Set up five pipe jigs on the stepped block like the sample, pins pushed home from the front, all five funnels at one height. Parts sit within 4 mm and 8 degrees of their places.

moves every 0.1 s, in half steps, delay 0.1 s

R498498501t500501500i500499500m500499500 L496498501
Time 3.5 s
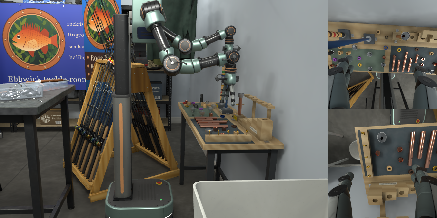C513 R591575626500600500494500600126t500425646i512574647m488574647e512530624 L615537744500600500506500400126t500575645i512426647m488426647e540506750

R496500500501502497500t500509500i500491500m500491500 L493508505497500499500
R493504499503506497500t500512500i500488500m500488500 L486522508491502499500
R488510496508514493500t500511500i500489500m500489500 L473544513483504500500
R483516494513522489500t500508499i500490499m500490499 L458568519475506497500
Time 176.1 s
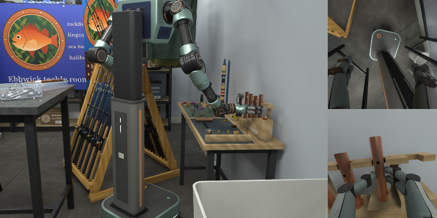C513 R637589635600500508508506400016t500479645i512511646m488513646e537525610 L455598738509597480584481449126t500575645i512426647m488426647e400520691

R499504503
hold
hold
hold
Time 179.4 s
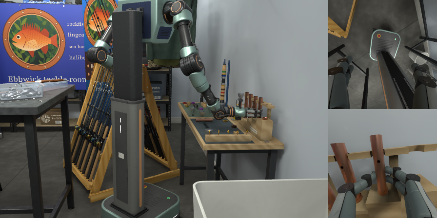C513 R637593635600500508508506401015t500480644i512511646m488513646e537527614 L455598738509597480584481449126t500575645i512426647m488426647e400520691

R496504501
R498504501
hold
hold
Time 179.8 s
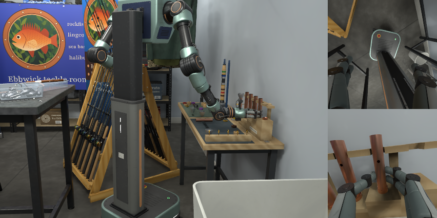C513 R637594635600500508508506401015t500480644i512511646m488513646e538528615 L455598738509597480584481449126t500575645i512426647m488426647e400520691

hold
R498496501
R496488501
R496476501
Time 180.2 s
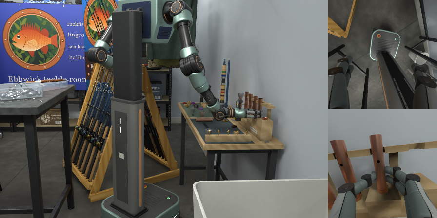C513 R637594635600500508508506400015t500480644i512511646m488513646e537528615 L455598738509597480584481449126t500575645i512426647m488426647e400520691

R494468500
R480474499
R467484498
R467490498
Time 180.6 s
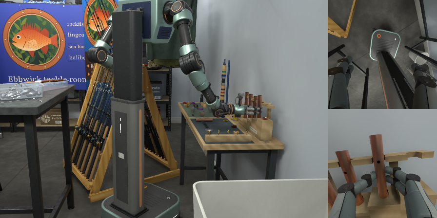C513 R636589635600500508508506400015t500480644i512511646m488513646e535525609 L455598738509597480584481449126t500575645i512426647m488426647e400520691

R474494500
R486498501
hold
hold
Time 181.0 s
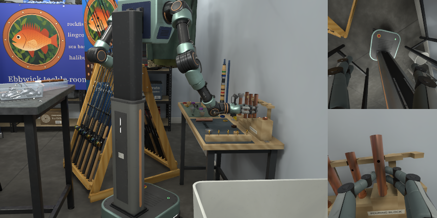C513 R630588634600500508508506400015t500480644i512511646m488513646e532523606 L455598738509597480584481449126t500575645i512426647m488426647e400520691

hold
hold
R505498502
R512498502499502498500
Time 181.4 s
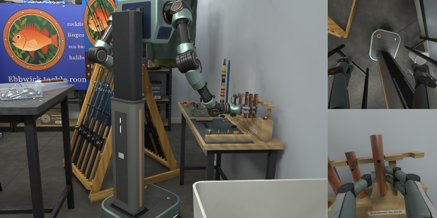C513 R630588634600500508508506401015t500480644i512511646m488513646e532524607 L455598738509597480584481449126t500575645i512426647m488426647e400520691

R520500503
R527500504497504499500
R527500504
R523502504
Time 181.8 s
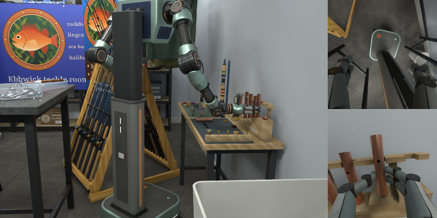C513 R635588635600499506506505400015t500480644i512511646m488513646e534525609 L455598738509597480584481449126t500575645i512426647m488426647e400520691

R512506502500502500500
R503506501
R498506501
R498504501
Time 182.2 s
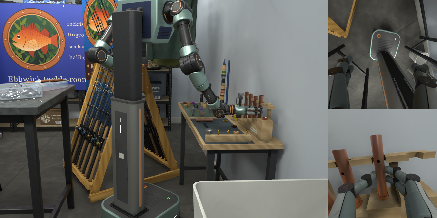C513 R638590635600499505505505400015t500480644i512511646m488512646e537526612 L455598738509597480584481449126t500575645i512426647m488426647e400520691

R500502500
hold
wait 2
R498500501
R498506501
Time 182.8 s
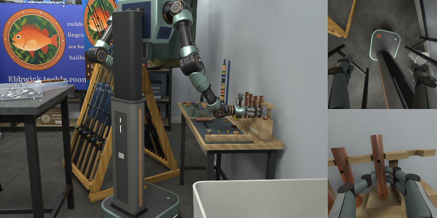C513 R638591635600499505505505400015t500480644i512511646m488512646e537527613 L455598738509597480584481449126t500575645i512426647m488426647e400520691

R499512503
R498516501
R498518501
R498518501
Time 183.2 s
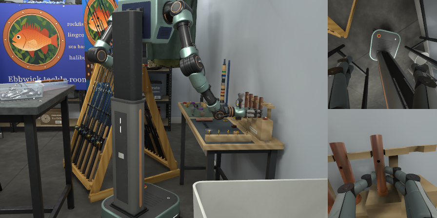C513 R638593635600499505505505400015t500480644i512511646m488512646e537528616 L455598738509597480584481449126t500575645i512426647m488426647e400520691

R498516501
R498518501
hold
Ri500479489
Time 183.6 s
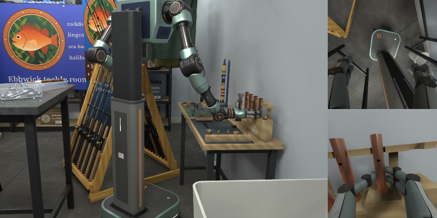C513 R638595635600498505505505400015t500480644i512511646m488513646e539530619 L454598738510597480584481449126t500575645i512426647m488426647e400520691

hold
hold
hold
R497512499
R498508501
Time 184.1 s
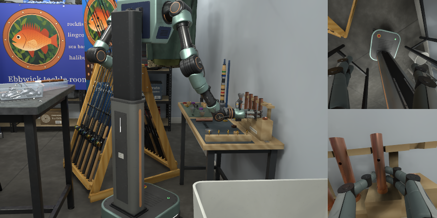C513 R638595635600498505505504400015t500480644i512512646m488513646e539530619 L455598738510597480584481449126t500575645i512426647m488426647e400520691

R498502501
R497494499
R498490501
R499490503
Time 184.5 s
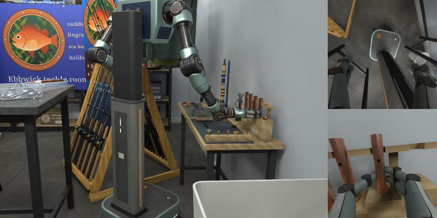C513 R638594635600499505505505400015t500480644i512512646m488512646e538529616 L455598738509597480584481449126t500575645i512426647m488426647e400520691

R498492501
hold
hold
hold
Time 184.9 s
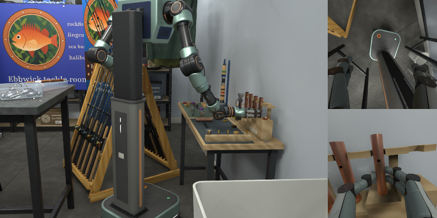C513 R638593635600499505505505400015t500480644i512512646m488512646e537528615 L455598738509597480584481449126t500575645i512426647m488426647e400520691

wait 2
R498500501
R496504501
R496506501
R498506501
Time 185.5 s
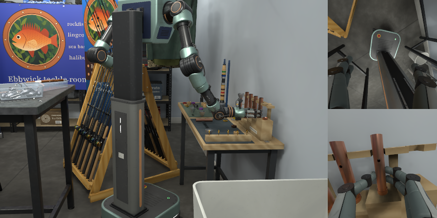C513 R637594635600499505505505400015t500480644i512512646m488512646e537528616 L455598738509597480584481449126t500575645i512426647m488426647e400520691

R498504501
R498502501
hold
hold
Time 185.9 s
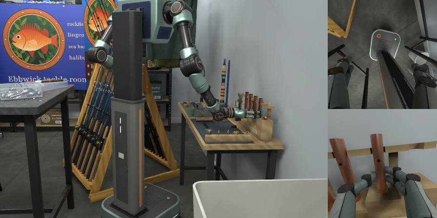C513 R637594635600499505505505400015t500480644i512512646m488512646e538529617 L455598738509597480584481449126t500575645i512426647m488426647e400520691

Rt500515494i500489495m500488495
Rt500501500i500499500m500499500
R498500501t500498500i500501500m500501500
Rt500497500i500502500m500503500
Rt500497500i500504500m500503500
Rt500497500m500504500
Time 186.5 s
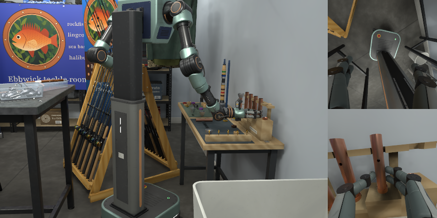C513 R637594635600499505505505400020t500477645i512513646m488514647e537529617 L455598738509597480584481449126t500575645i512426647m488426647e400520691

Ri500503500m500504500
Rt500501500
Rt500504500m500504500
hold
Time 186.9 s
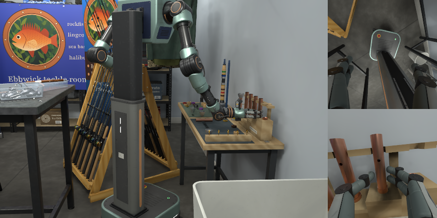C513 R637594635600499505505505400025t500475645i512517646m488517646e537529617 L455598738509597480584481449126t500575645i512426647m488426647e400520691

Rm500503500
R499498498
R496498500
R491498499m500501500
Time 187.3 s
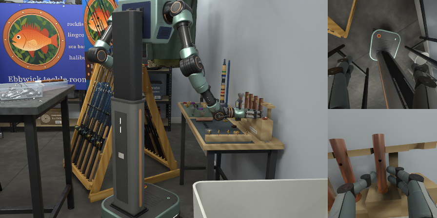C513 R637594635600499505505505400023t500478645i512517646m488519646e537529616 L455598738509597480584481449126t500575645i512426647m488426647e400520691

R476496499
R456492498
R445492503501496502500m500499500
R446496511503492507500t500499500i500505500m500503500
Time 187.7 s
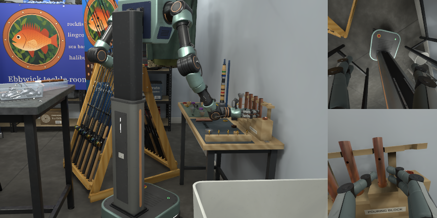C513 R631594635600500505505505400023t500479645i512517646m488520646e533528614 L455598738509597480584481449126t500575645i512426647m488426647e400520691

R456510520504486516500t500498500i500506500
R469524530504480522500
R475532536506476526500t500498500
R477532539506476526500
